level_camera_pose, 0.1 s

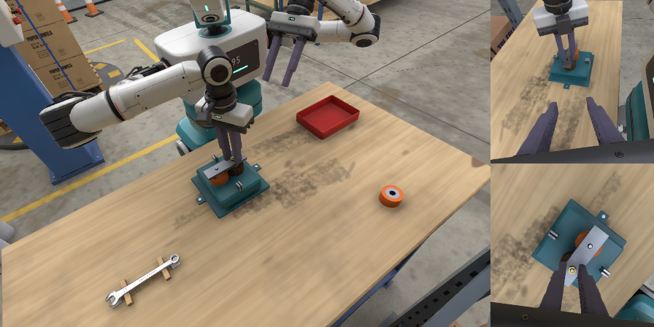R -86 511 494, 0 100 0, -88 0 47, 21. L 46 401 676, -39 76 -53, -81 0 59, 52. Camera 1488, -7 74 67, 99 10 0
R479628374500600500412500547021 L511600419461576447419500559052

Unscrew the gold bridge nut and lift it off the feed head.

R479628374500600500443500582021
